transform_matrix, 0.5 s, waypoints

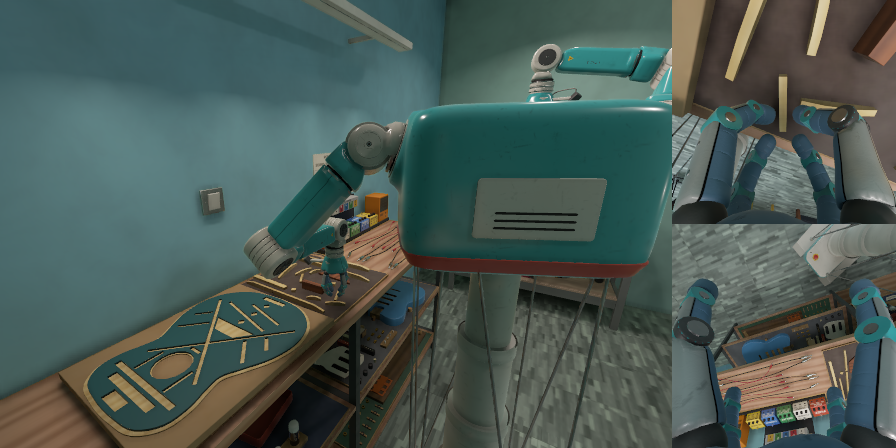R 371 -196 534, 0 0 -100, 0 100 0, 126, tips 0 -73 123, 72 0 123, 0 72 123, -72 0 123. L 236 393 64, 0 0 -100, 68 73 0, 25, tips 0 19 123, 19 0 123, 0 -19 123, -19 0 123. Base. Camera -662 253 556, 95 14 -28, 14 -99 -2
right matrix: -1.000 0.001 -0.003 0.371 0.001 1.000 0.001 -0.196 0.003 0.001 -1.000 0.534; gripper: 0.126; thumb: 0.000 -0.073 0.123; index: 0.072 0.000 0.123; middle: 0.000 0.072 0.123; ring: -0.072 0.000 0.123
left matrix: -0.733 0.680 0.004 0.236 0.680 0.733 -0.004 0.393 -0.005 -0.001 -1.000 0.064; gripper: 0.025; thumb: 0.000 0.019 0.123; index: 0.019 0.000 0.123; middle: 0.000 -0.019 0.123; ring: -0.019 0.000 0.123
base: 0.000 0.000 0.000

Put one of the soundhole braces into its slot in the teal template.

left matrix: -0.733 0.680 0.003 0.236 0.680 0.733 -0.004 0.393 -0.005 -0.001 -1.000 0.044; index: 0.020 0.000 0.123; middle: 0.000 -0.020 0.123; ring: -0.020 0.000 0.123
